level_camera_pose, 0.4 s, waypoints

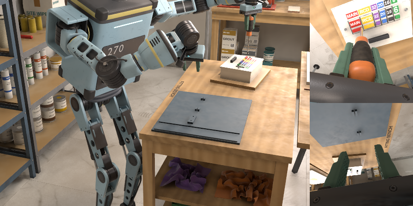R 142 576 1557, 14 83 54, -97 0 25, 44. L 489 560 2113, 1 100 0, -87 1 -50, 29. Base. Camera 1678, 0 43 90, 100 1 0
R536644639514583554403500525044 L622640778501600500413501450029 B500500500

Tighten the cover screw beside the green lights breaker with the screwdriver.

L610640757501600500435500424000
